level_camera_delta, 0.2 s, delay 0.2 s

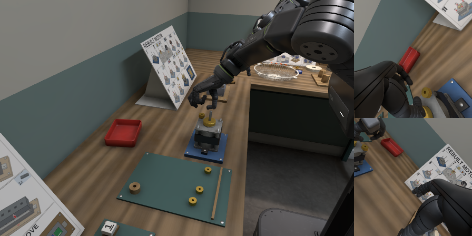R 231 309 863, 0 100 0, -100 0 10, 81, tips 13 -11 103, 20 88 105, 6 90 105, -8 34 56, -18 33 50. L 87 360 661, -5 98 -20, 98 0 -22, 16, tips 15 -20 91, 14 -59 92, 6 -37 62, -8 -34 55, -18 -32 50. Base. Camera 482, 1 51 86, 100 -2 0

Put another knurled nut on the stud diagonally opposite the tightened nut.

R500500500i500501500m500500500r500500500l500500499 L495484429506494499499t500500500i500500501m500500500r500500500l500500500 B500500500
